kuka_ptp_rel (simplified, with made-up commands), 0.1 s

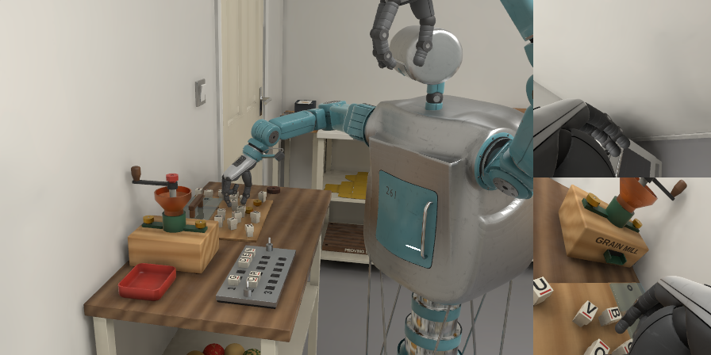R joints 114 113 -113 128 68 -51 21, 365 -463 925, 0 0 -100, 100 0 0, 17, tips 15 25 124, 15 69 126, 6 43 74. L joints 147 40 -74 69 -90 115 -150, 451 300 1406, 0 0 -100, -100 0 0, 45, tips 15 -17 124, 21 -77 125, 4 -77 125. Torso joints 277. Base. Camera 985 899 1471, -45 -84 -30, -89 47 1

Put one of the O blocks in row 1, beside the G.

L: PTP_REL {A1 -0.01, A2 -0.04, A3 -0.01, A4 -0.05, A5 -0.02, A6 -0.01, A7 -0.02}
L: GRIP(44.7)
